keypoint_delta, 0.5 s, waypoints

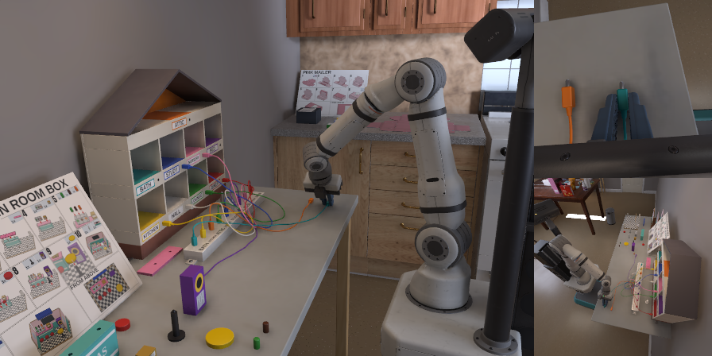R 179 545 1421, 23 82 52, 92 -1 -40, 12. Base. Camera 562, -1 31 95, 100 3 0

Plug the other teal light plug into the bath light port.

R500466498510500497488500506 B500500500
